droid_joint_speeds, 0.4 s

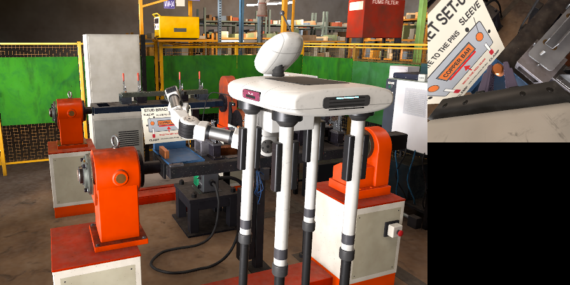R joints -63 98 73 72 68 72 27, 886 183 1174, 52 -42 -75, -61 -79 2, 21. Torso joints 684. Base. Camera -1309 882 1602, 90 -36 -24, -37 -93 0

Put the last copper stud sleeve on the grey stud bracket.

[0.20, -0.04, -0.13, -0.20, -0.24, 0.39, 0.59, 0.99, 0.000, 0.000, 0.000, 0.000]
